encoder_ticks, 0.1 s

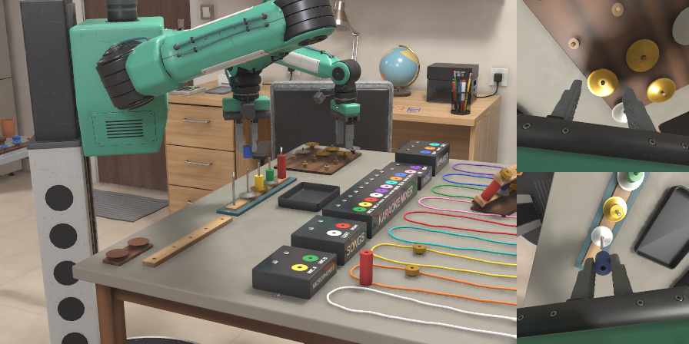R joints 110 26 -109 137 -84 70 17, 324 -57 143, 0 0 -100, 100 1 0, 21. L joints 90 42 -103 86 91 -78 54, 647 281 59, 0 0 -100, -19 98 0, 56. Torso joints 584. Base. Camera 156 -1776 569, 11 96 -27, 99 -12 -2
3304,2342,813,3610,1094,2843,2239,21,3075,2529,880,3026,3084,1157,2665,56,584,0,0,2048

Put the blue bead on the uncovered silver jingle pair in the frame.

3286,2335,797,3609,1064,2835,2250,11,3075,2529,880,3026,3084,1157,2664,56,584,0,0,2048
